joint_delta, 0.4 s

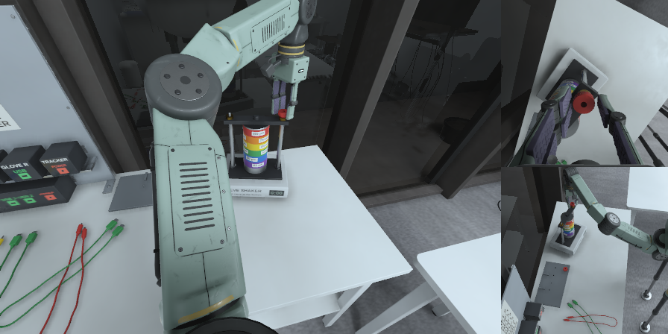R joints -9 121 97 58 60 101 -163, 787 -235 1055, 0 0 -100, -92 -40 0, 37. Torso joints 617. Base. Head -12 42. Camera 238 -18 1354, 73 -15 -67, -21 -98 0

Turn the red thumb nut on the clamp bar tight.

R499501502501498499479500 B500500500
